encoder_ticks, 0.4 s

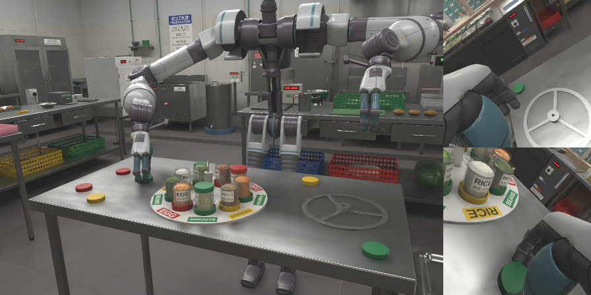R joints 49 61 -59 102 50 -42 21, 650 -321 20, 0 0 -100, 92 39 0, 49, tips 21 20 153, 30 89 154, 5 89 154. L joints 72 87 -69 123 57 -54 47, 577 440 247, 1 0 -100, -100 -1 -1, 75, tips 21 -10 153, 30 -106 155, 6 -106 155. Torso joints 539. Base. Camera 1666 423 445, -89 -37 -25, -38 92 -3
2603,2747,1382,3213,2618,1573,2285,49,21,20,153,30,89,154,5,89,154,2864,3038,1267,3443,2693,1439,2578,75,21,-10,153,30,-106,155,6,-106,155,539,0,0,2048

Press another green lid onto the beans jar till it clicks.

2611,2735,1404,3239,2575,1513,2363,33,24,57,144,30,66,148,6,75,150,2864,3038,1267,3443,2694,1440,2578,76,21,-10,153,30,-106,155,6,-106,155,539,0,0,2048
